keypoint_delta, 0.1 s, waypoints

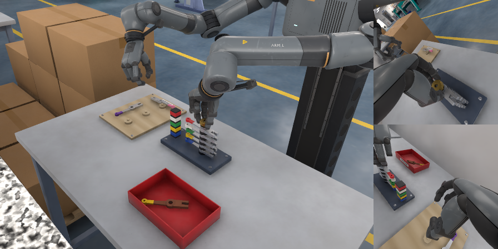R -131 458 962, 32 95 -5, -37 7 -93, 22, tips 17 20 107, 26 73 109, 6 44 75, -13 40 67. L 62 487 768, -1 100 -1, 35 0 -94, 21, tips 17 -28 123, 25 -67 125, 6 -65 125, -14 -43 57. Base. Camera 619, 1 55 84, 100 -2 0

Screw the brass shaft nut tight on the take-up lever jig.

R500501500501500504497500496t500499500i500500500m500500500r500500500 L500500501482500510518500486t501483495i499510497m500507496r500500500 B499500500
